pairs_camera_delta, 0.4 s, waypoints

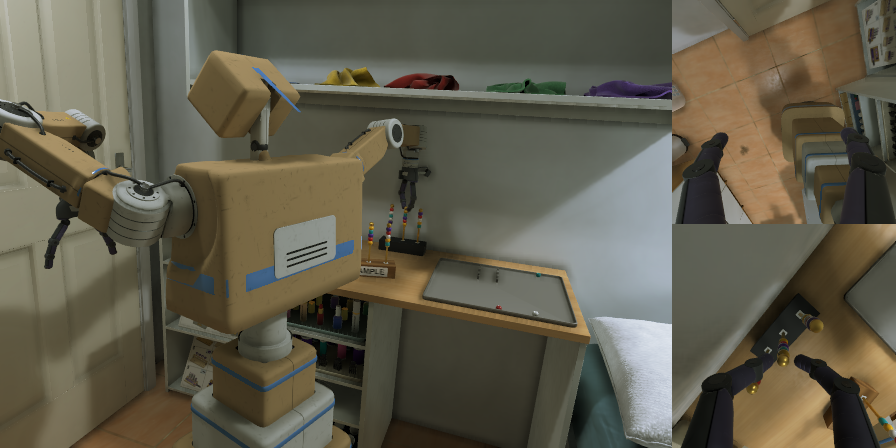R 261 -66 1702, -5 97 25, 32 25 -91, 23, tips 0 -20 146, 0 20 147. L -612 77 1108, -5 97 25, 61 -17 77, 126, tips 0 75 146, 0 -74 147. Base. Camera 521, 5 -97 -25

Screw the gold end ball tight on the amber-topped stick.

R: position x=-1 y=-1 z=+1 rotation rx=+0.2 ry=+0.4 rz=+0.5 grip=-9 thumb thumb_x=+0 thumb_y=+4 thumb_z=+1 index index_x=+0 index_y=-6 index_z=+0 | base forward=+0 left=+0 turn_left=+0.0
